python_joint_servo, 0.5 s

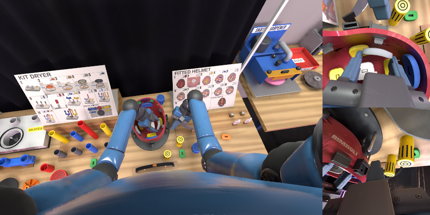R joints 2 8 79 29 -106 25, 417 -121 130, -29 48 -82, -45 -83 -33, 0. L joints -19 10 77 30 -85 -92, 444 -26 121, -13 -49 -86, -95 31 -4, 59. Torso joints 837. Base. Head -8 61. Camera 95 -9 965, 48 -7 -88, -14 -99 0
right.servo_j([0.034, 0.139, 1.382, 0.514, -1.842, 0.437])
right.gripper.move(0.000)
left.servo_j([-0.328, 0.173, 1.338, 0.527, -1.482, -1.608])
left.gripper.move(0.059)
torso.move(0.837)
base.move(0.000, 0.000, 0.000)
head.move(-0.140, 1.068)

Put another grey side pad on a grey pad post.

right.servo_j([0.013, 0.148, 1.369, 0.520, -1.828, 0.453])
left.servo_j([-0.388, 0.172, 1.342, 0.506, -1.451, -1.555])
left.gripper.move(0.049)
head.move(-0.139, 1.068)
